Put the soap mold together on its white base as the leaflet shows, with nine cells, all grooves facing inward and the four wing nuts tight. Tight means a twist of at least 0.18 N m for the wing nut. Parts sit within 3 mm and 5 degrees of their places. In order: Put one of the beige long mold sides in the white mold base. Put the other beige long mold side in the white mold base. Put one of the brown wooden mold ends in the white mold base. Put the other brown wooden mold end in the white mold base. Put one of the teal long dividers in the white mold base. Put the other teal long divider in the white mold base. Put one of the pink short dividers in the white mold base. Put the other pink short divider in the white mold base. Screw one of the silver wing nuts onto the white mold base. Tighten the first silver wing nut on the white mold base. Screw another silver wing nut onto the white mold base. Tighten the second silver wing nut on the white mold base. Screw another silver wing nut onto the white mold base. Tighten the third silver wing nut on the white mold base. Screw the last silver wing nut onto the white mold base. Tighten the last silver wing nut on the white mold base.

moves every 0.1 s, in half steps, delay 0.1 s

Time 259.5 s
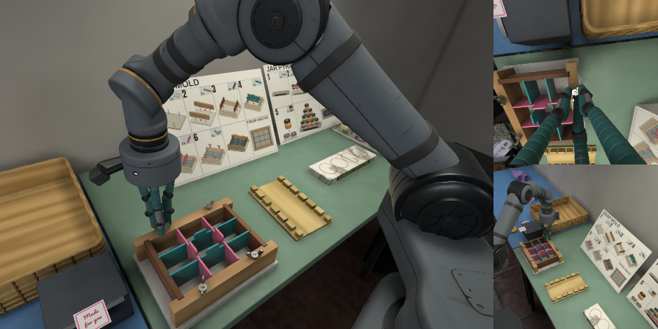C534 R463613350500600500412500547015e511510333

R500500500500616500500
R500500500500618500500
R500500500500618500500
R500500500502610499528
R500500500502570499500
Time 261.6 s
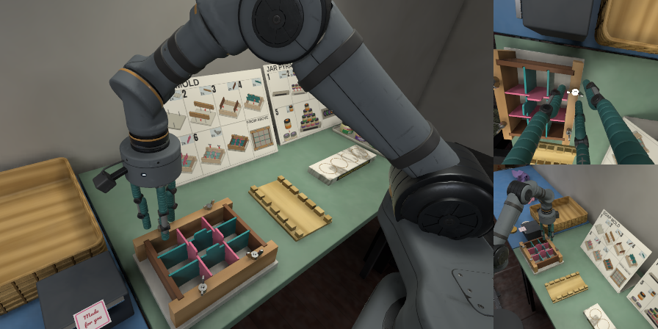C534 R463613350499600500400499490044e511509333

R500500500502382499500
R500500500502382499500
R500500500500384500500e498502501
R500500500500384500500
R500500500500382500500
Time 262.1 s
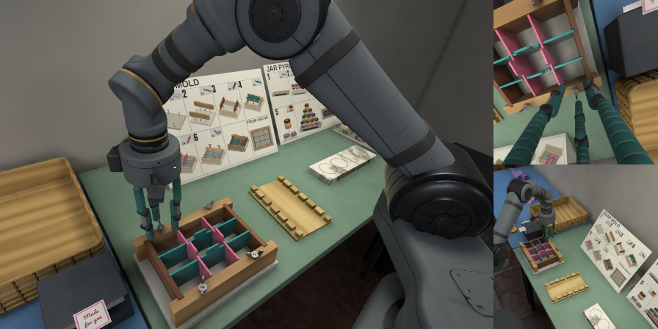C534 R463613350499600500462500407044e510508333

R498500501500382500500
R500500500502384499500
R499500498502382499500
R500500500500382500500e497504503
R500500500499382498500
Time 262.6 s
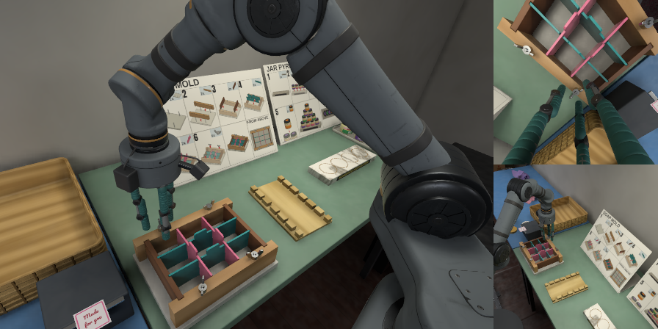C534 R462613350499600500565501424044e509507333

R500500500502382499500
R499500498502384499500
R499500498500384500500
R500500500500390500460
R500500500500432500460e504502499
